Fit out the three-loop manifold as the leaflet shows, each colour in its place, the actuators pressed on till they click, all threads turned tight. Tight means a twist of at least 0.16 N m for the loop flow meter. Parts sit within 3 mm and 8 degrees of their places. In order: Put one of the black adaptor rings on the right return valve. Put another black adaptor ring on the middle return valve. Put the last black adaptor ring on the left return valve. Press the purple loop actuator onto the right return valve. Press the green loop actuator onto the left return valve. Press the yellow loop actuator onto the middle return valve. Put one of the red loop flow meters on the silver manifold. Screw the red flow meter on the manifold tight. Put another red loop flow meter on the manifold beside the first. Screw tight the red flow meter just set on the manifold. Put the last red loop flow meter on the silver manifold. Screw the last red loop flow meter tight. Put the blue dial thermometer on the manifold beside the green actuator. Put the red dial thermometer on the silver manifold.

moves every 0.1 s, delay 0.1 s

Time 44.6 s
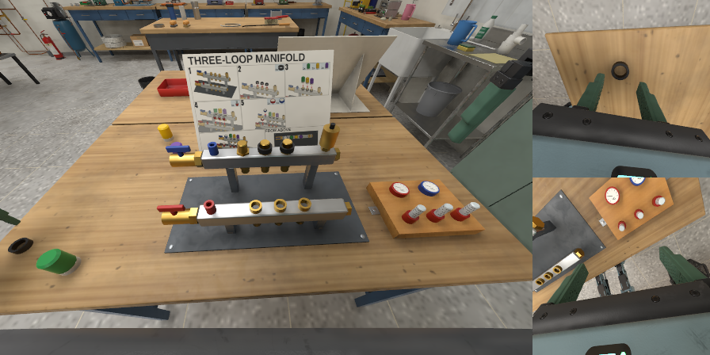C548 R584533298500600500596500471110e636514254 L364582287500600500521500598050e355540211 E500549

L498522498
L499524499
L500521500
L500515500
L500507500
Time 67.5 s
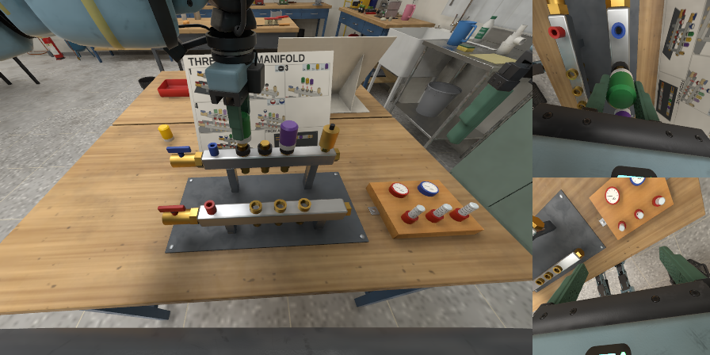C548 R584533298500600500596500471110e636514254 L488547328500600500521500598036e423501289 E500549

L497504499
L498507499
L499508499
L500509500
L500509500
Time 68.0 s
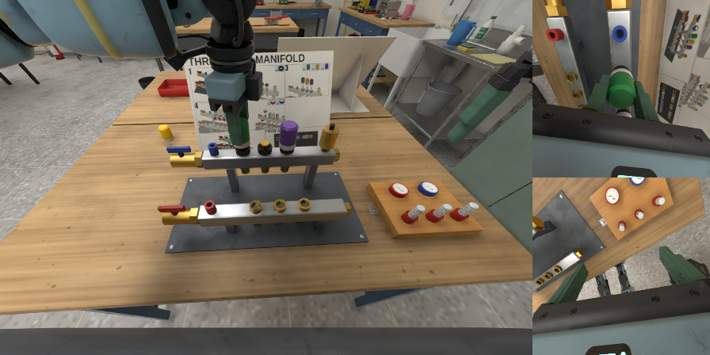C548 R584533298500600500596500471110e636514254 L487551328500600500521500598036e421502290 E500549

L500508500
L500508500
L500510500
L500513500
L499513500
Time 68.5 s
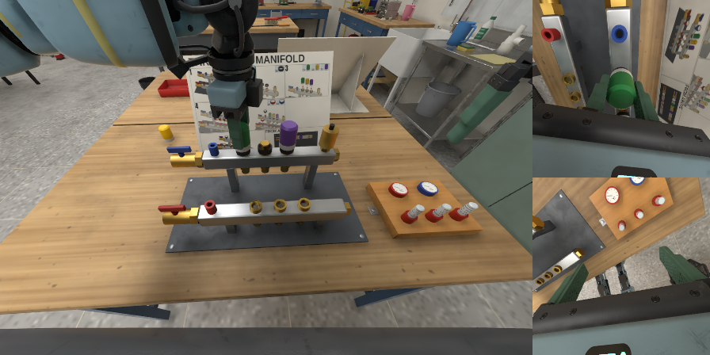C548 R584534298500600500596500471110e636514254 L488553328500600501521499598036e421503290 E500549

hold
hold
L499504500
L499497500
L499495500
hold
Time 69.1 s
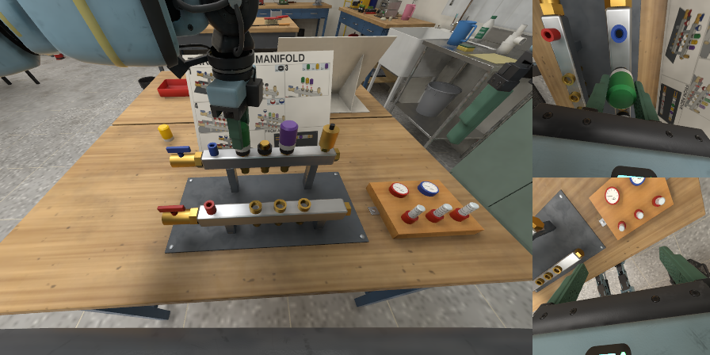C548 R584533298500600500596500471110e636514253 L488553328500600501521499598036e421503290 E500549

hold
hold
L499495500499500500520
hold
L500498499
hold
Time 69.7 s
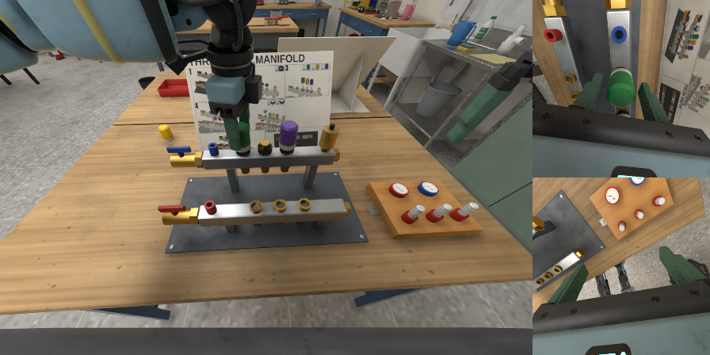C548 R584533298500600500596500471110e636514254 L487551328500600500521500598056e421503290 E500549

L500494500500501500500
L500482500
L495471500500504500500e501486494
L485465501500509500500e494485491
L471470501500513500500
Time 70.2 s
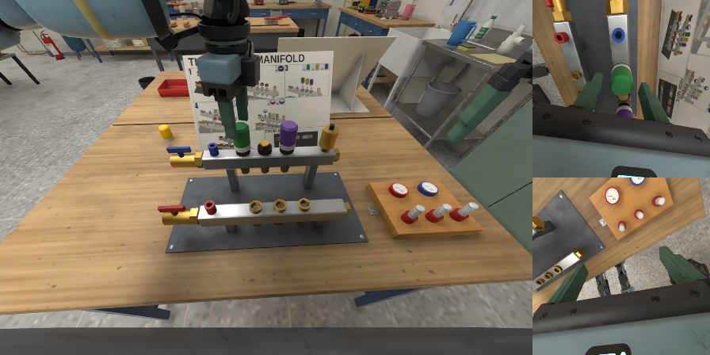C548 R584534298500600500596500471110e636514254 L486542328500600500526500597056e421500289 E500549

L457483501500514500500
L449492499500513500500
L448497494499513500500
L451498487499514501500e459506482
L452497482500514501500e459505478
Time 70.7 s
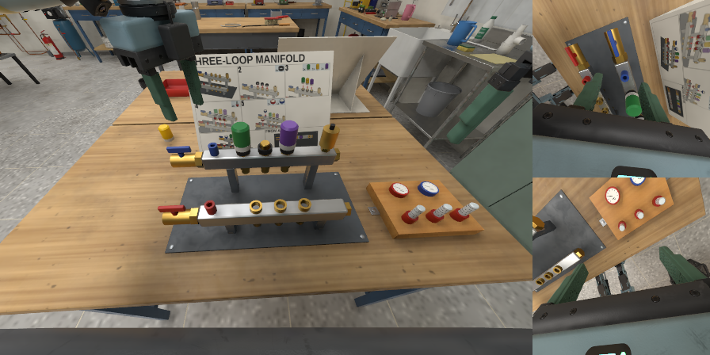C548 R584533298500600500596500471110e636514254 L461535326501600500550500587056e404500282 E500549

L454497477500513500500e459507475
L455498473499513500500e461509473
L457498470499513500500e463510471
L459497469500513500500e465512469
L460498468500513501500e468513468
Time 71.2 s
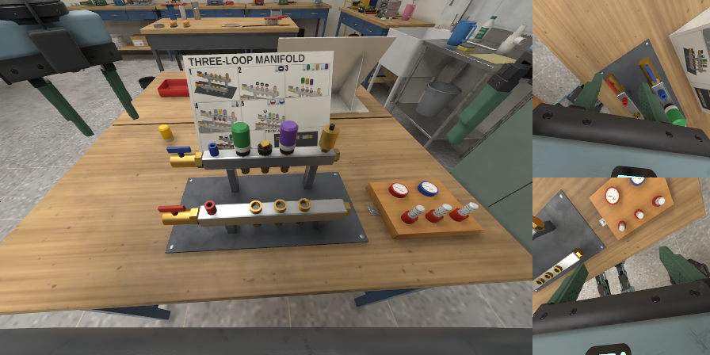C548 R584534298500600500596500471110e636514254 L436534312500600500571499571056e382504268 E500549

L461498467499514501500e471514468
L467498471499511500500e477512471
L475499479499505500500
L485499488
L495499495
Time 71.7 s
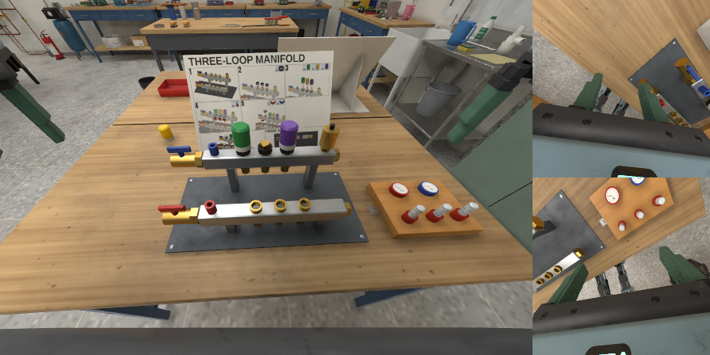C548 R584533298500600500596500471110e636514254 L419533297500600500582500557056e367511251 E500549

hold
hold
L500500500500501500500
hold
L500500501500500500500
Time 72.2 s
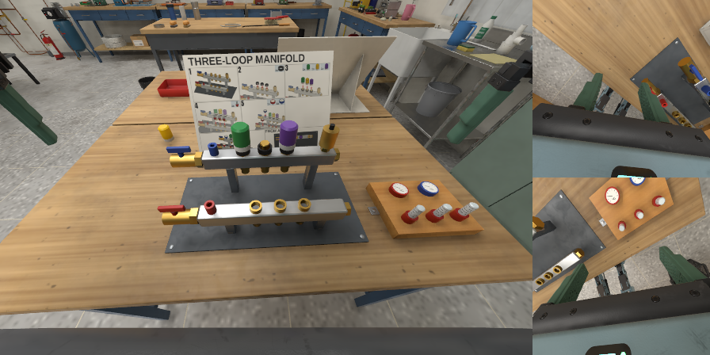C548 R584533298500600500596500471110e636514254 L418533296500600500583500556056e367512250 E500549

B500502499
L500500500 B500506496
B500511491
B501517486
B502523482
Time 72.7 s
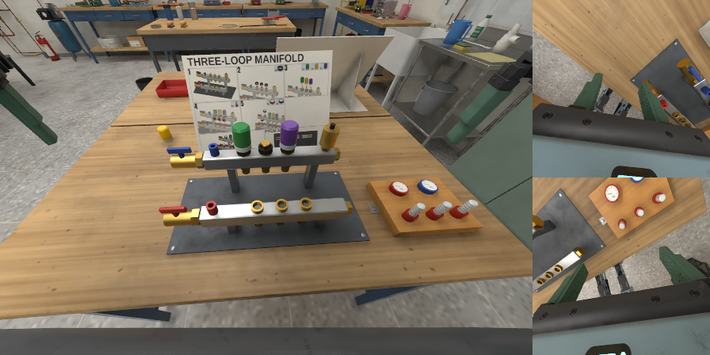C548 R584534298500600500596500471110e636514254 L418533296500600500582500557056e367512249 E500549

B502527479
B502530476
B502533474
B502535473
B502535472
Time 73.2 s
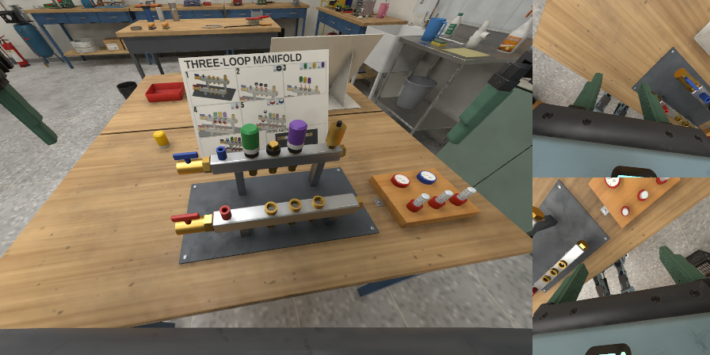C548 R584534298500600500596500471110e637514255 L418533296500600500582500557056e368512249 E500549

B502534472
B502533474
B502530476
B502526479
B502522482
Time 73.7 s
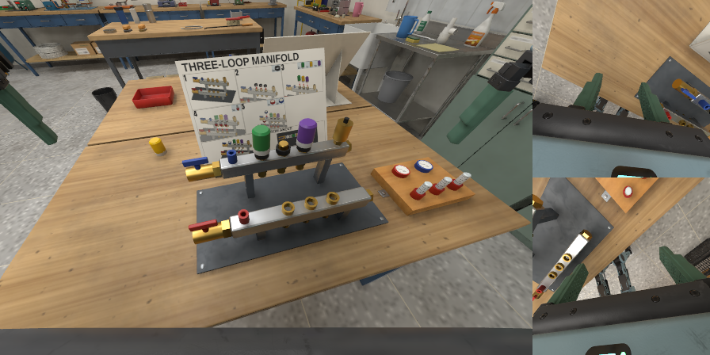C548 R584533298500600500596500471110e637514255 L418533296500600500582500557056e368512249 E500549

B501517487
B500511491
B500505496
hold
hold
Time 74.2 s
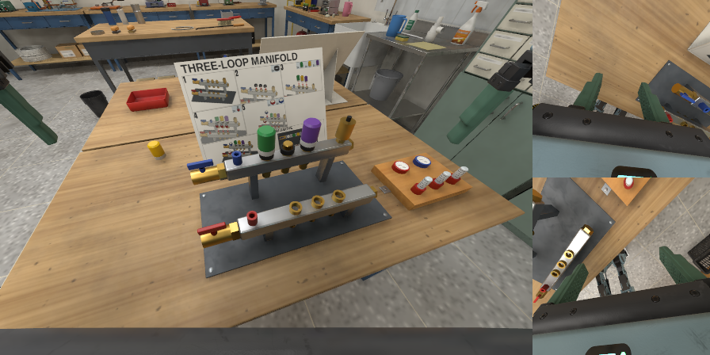C548 R584533298500600500596500471110e636514254 L418533296500600500582500557056e367512250 E500549

hold
hold
L498507510500492500500
L497515522500485500500
L496522532500482500500
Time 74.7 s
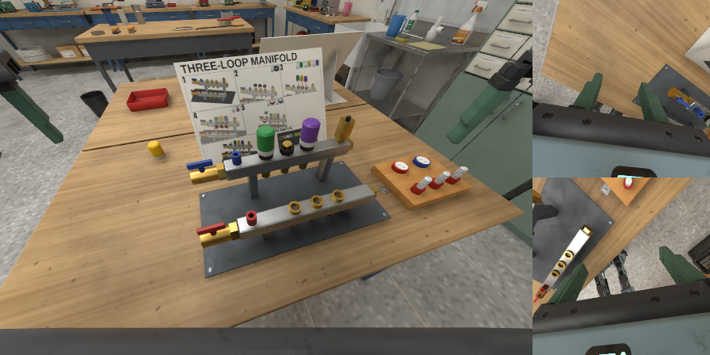C548 R584533298500600500596500471110e636514254 L418535299500600500578500563056e367512251 E500549

L495527540500482500500
L495529543500482500500
L495530543501482500500e511503519
L495530543501482500500
L494529543501482501500
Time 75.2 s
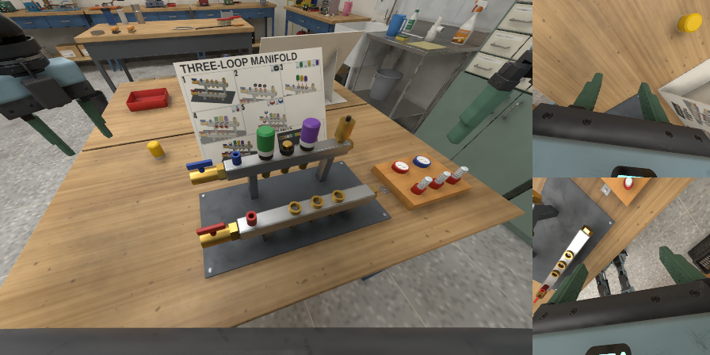C548 R584533298500600500596500471110e636514254 L415550321500600499552500586056e371515260 E500549

L494530544501482501500
L495530544501482500500
L495530544501482500500
L495529543501482500500e524507525
L495530542501482500500
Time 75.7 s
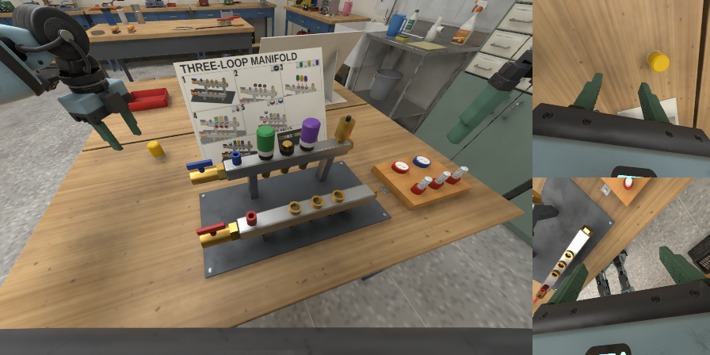C548 R584533298500600500596500471110e636514254 L411566345500600499519501598056e381520274 E500549

L495529539501483501500
L496526529501488501500
L498518519501494500500
L499509509501498500500
hold
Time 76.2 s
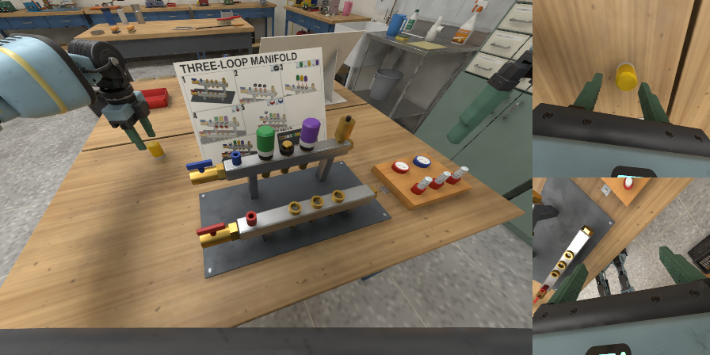C548 R584533298500600500596500471110e636514254 L409579361500600499497501600056e394526285 E500549

hold
L500500500
hold
hold
L501500500
hold
hold
L501500500
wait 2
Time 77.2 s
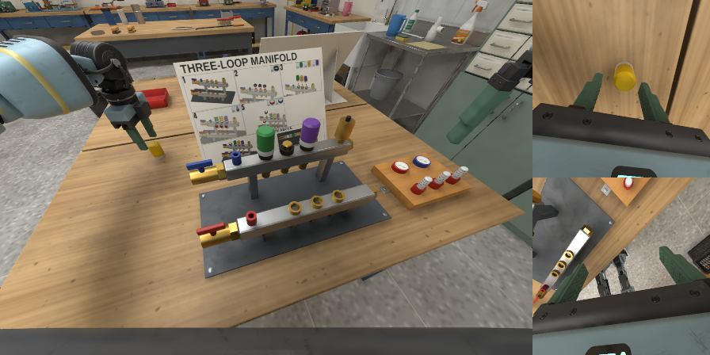C548 R584533298500600500596500471110e636514254 L410579361500600500497500600056e395526286 E500549

L501512503
L502524506
L501528505
L500524502
L500514500
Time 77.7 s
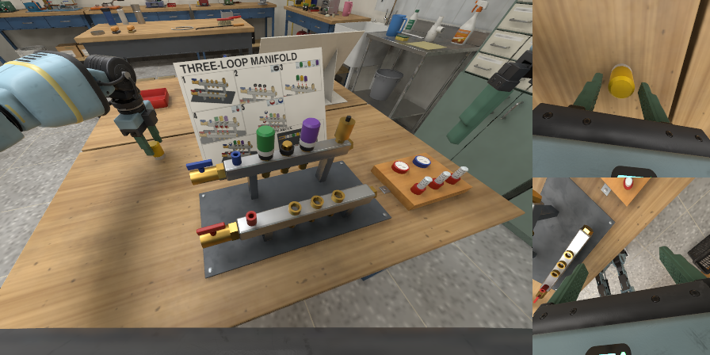C548 R584534298500600500596500471110e636514254 L410587363500600500497500600056e397530287 E500549

hold
hold
L500499500500500500460
L500500500500500500460
L500500500500500500460
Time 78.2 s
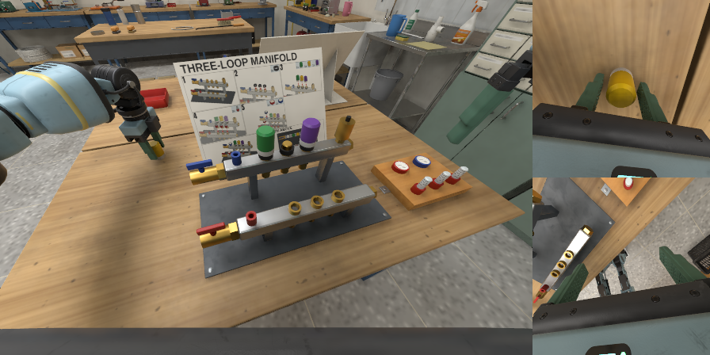C548 R584533298500600500596500471110e636514254 L410591363500600500497500600045e396532287 E500549

L500500500500500500462
L500498499
L501488497
L503476492
L508469479
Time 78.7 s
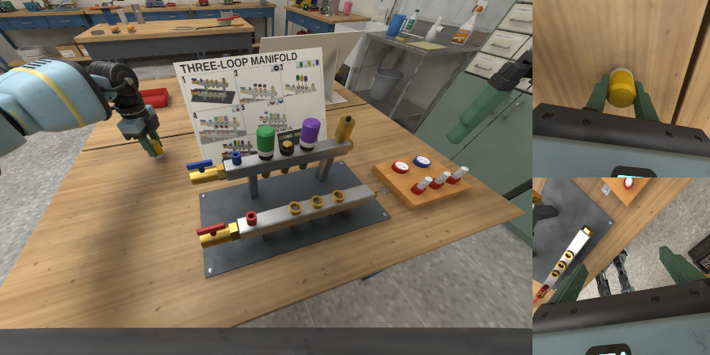C548 R584533298500600500596500471110e636514254 L411587362500600500497500600036e396531287 E500549

L513468467
L515469460
L516471457e476482476
L517472457
L518472457
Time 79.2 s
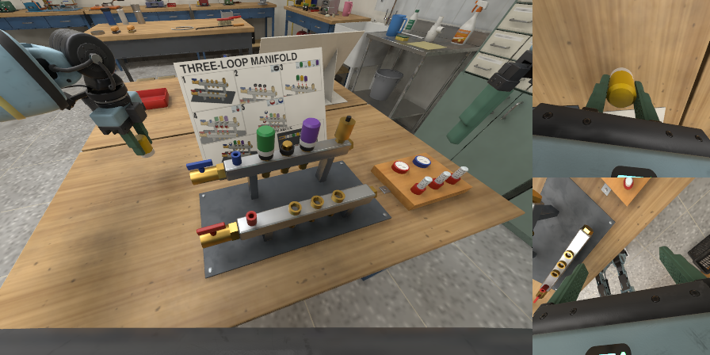C548 R584533298500600500596500471110e636514254 L418571342500600501497499600036e383521276 E500549

L521473459
L525472462
L530471467
L535472472
L541472479e516479508
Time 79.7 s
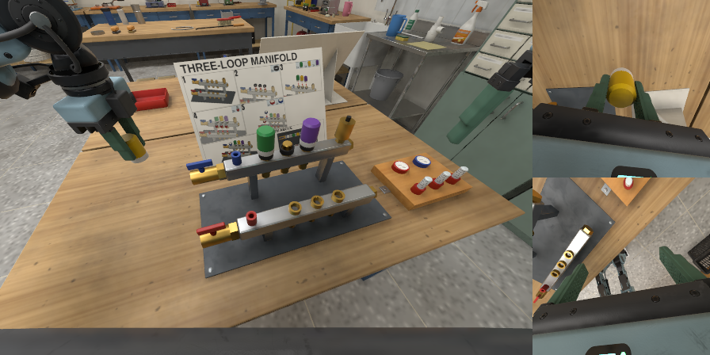C548 R584533298500600500596500471110e636514254 L432555322500600500497500600036e378515269 E500549

L544473486
L547475492500500500500
L548477497
L549479503
L550480506e543481518
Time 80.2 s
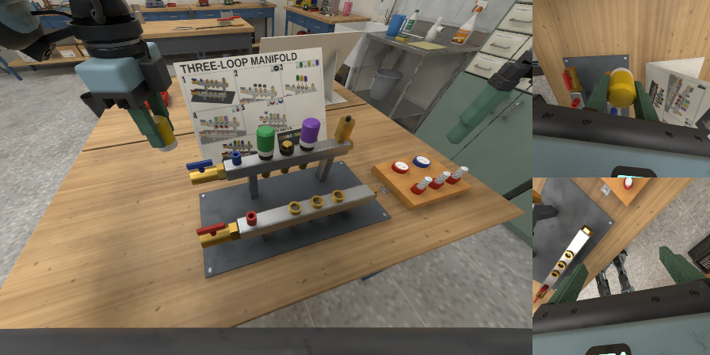C548 R584533298500600500596500471110e636514254 L457542317500600500497500600036e391504276 E500549

L550480508e545483516
L549481509e545486513
L549482509e548487511
L549482509e550488508
L550483509
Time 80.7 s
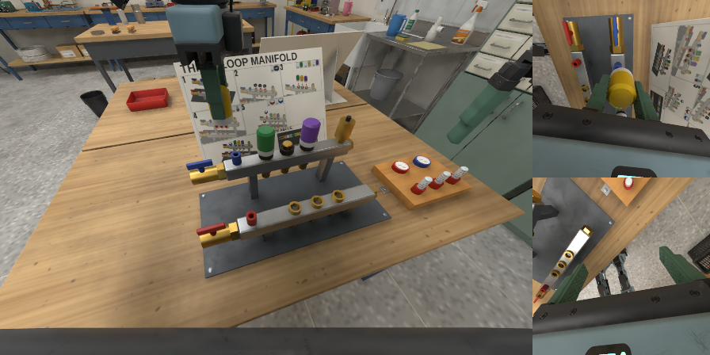C548 R584533298500600500596500471110e636514254 L485531321500600499497501600036e417495285 E500549

L550488508
L548502508
L543518508
L529535506
L515544503
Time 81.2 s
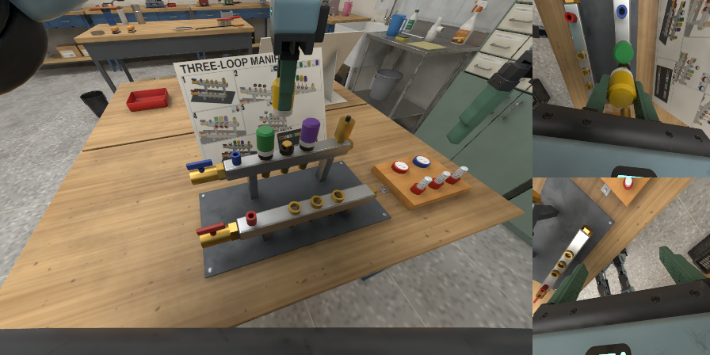C548 R584534298500600500596500471110e635514254 L510532326499600500497500600036e444495288 E500549

L505539501
L500527500
L499514500
hold
hold
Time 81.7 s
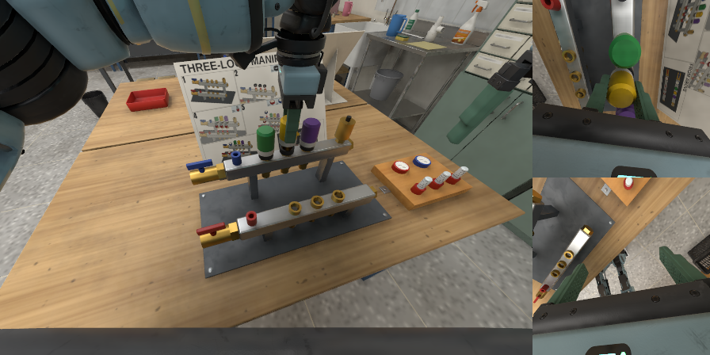C548 R584533298500600500596500471110e636514254 L512548326500600500497500600036e444503292 E500549

hold
L500500503
L501500506
L501501504
L501502501
L501505500e499499499
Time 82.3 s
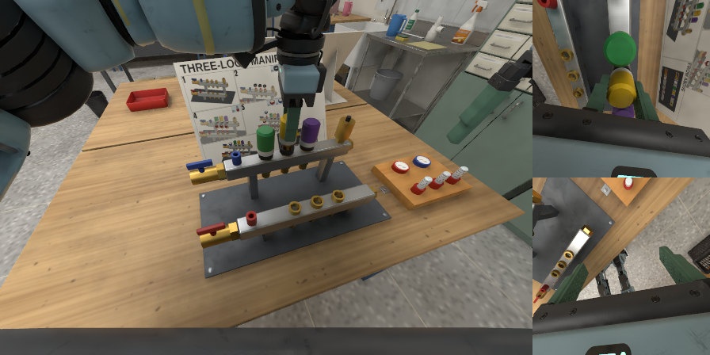C548 R584533298500600500596500471110e636514254 L512548328500600500497500600036e445504292 E500549

L500508500
L500509500
L500509500
L500508500
L500508500
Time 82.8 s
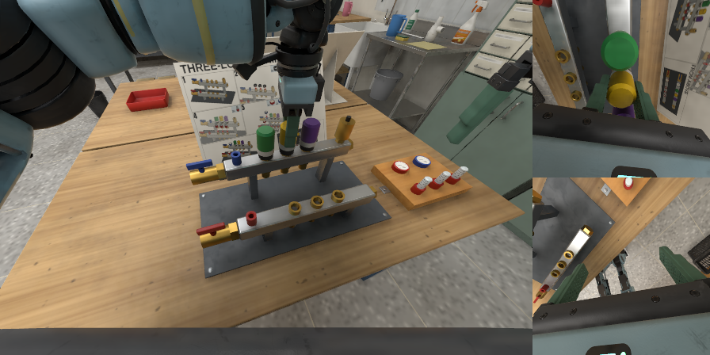C548 R584534298500600500596500471110e636514254 L513552328500600500497500600036e445505292 E500549

L500511500
L500514500
hold
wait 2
L500504499
L500496500
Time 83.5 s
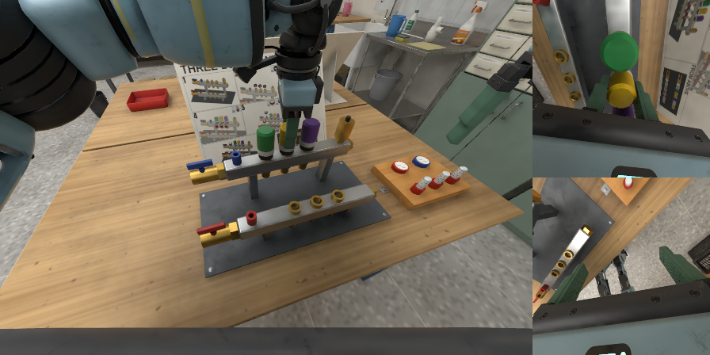C548 R584534298500600500596500471110e636514254 L513553329500600501497499600036e445505293 E500549

L500495499
L500494499
hold
hold
L500494499500500500520
hold
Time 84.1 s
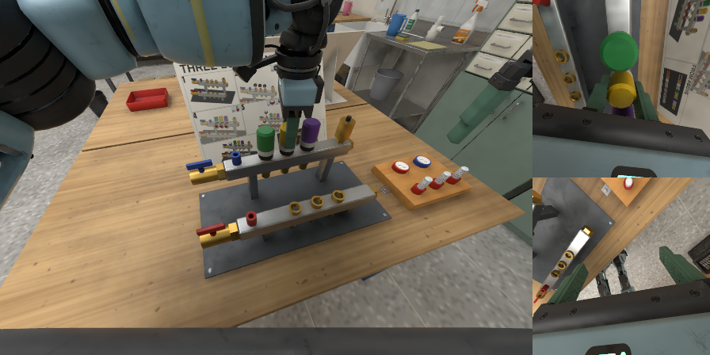C548 R584533298500600500596500471110e636514253 L513552328500600500497500600036e445505292 E500549

hold
hold
L500496501
L500484501
L495473498500503500500
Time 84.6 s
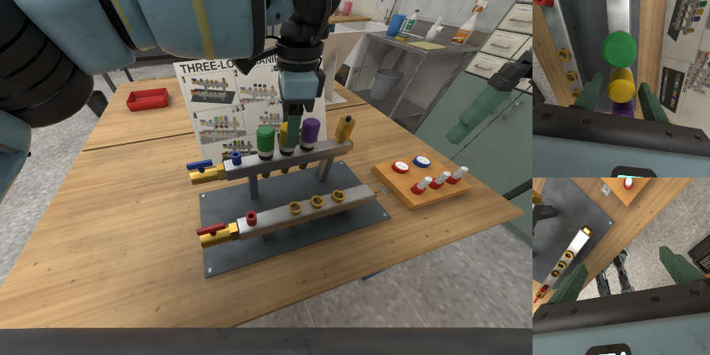C548 R584534298500600500596500471110e636514253 L513549328500600500497500600056e445504292 E500549

L486467495500508500500
L473471492500512500500
L461483488500514500500
L454492485499515500500e450495494
L451496484499515500500e449498492
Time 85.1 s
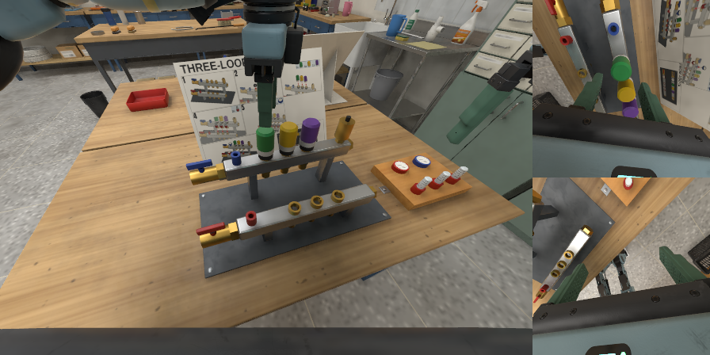C548 R584534298500600500596500471110e636514254 L499536324500600501517499599056e435498289 E500549

L452498484500514500500e451502491
L452499484500514500500e452505489
L451499484499515501500e454506486
L451499484499515501500
L452498484499515500500
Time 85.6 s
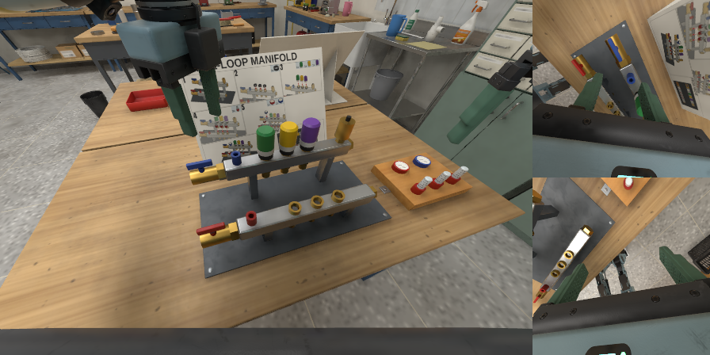C548 R584533298500600500596500471110e636514254 L472534314500600501543499590056e408499283 E500549

L452499484499514500500
L452499484499514500500
L451499483499515501500e462512475
L452499484500515501500e465510472
L452498484500514500500e467512471
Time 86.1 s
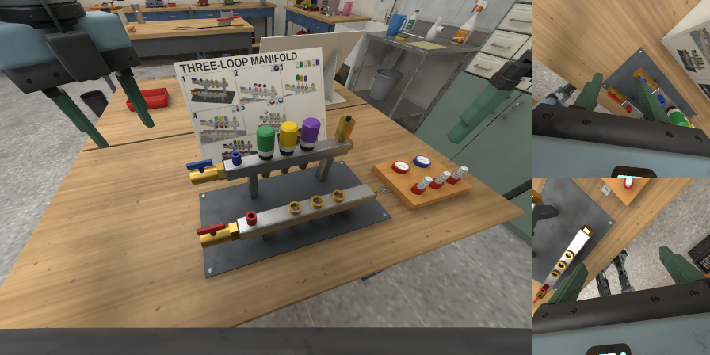C548 R584533298500600500596500471110e636514254 L446533305500600500567499574056e385506272 E500549

L452498484499514500500e469516471
L454499485499514501500e474515472
L460500487499510501500e479513475
L470498490e485507479
L483499494500501500500e491502485
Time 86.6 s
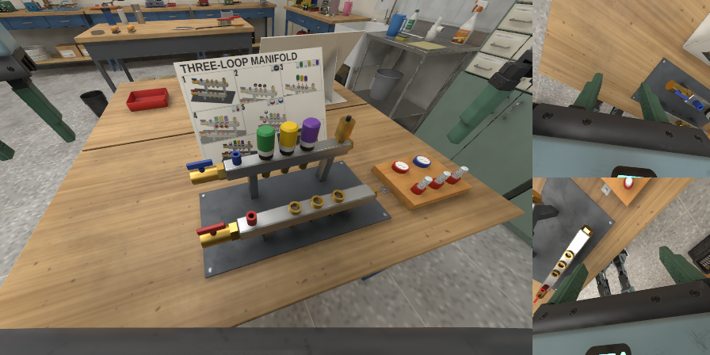C548 R584533298500600500596500471110e636514254 L422533297500600500582500557056e369513256 E500549

L493500498
L499500500
hold
hold
R502506503500507500460
